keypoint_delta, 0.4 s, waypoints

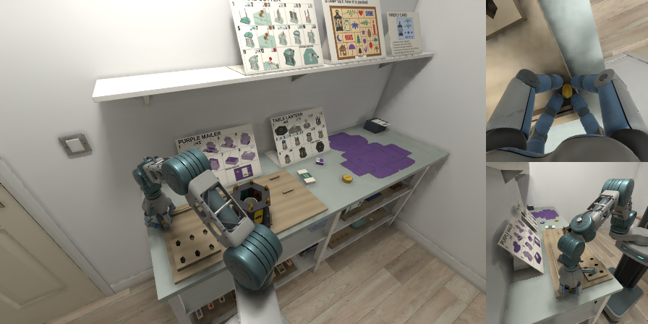R -343 717 556, 0 100 -1, -77 0 64, 25, tips 0 -22 158, 22 0 157, 0 22 157, -22 0 157. Base. Camera 753, 0 58 81, 100 0 0

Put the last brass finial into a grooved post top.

R500500500487500511513500489t500511500i491500500m500492500r507500500 B500500500
